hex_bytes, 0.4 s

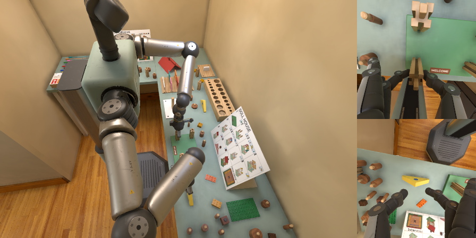R 48 848 276, -1 100 0, -41 -1 91, 37, tips 0 -28 145, 23 102 130, 0 27 147, -23 103 129. L 14 939 639, -2 100 0, 17 0 -99, 19, tips 0 19 144, 23 -85 143, 0 -18 146, -23 -78 145. Base. Camera 1035, 2 78 63, 100 -2 0

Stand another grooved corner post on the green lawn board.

800800800800800800B46800800800800800800800800800800800800800800800800800800CBA80086181180081981B80078480B800800800800800800
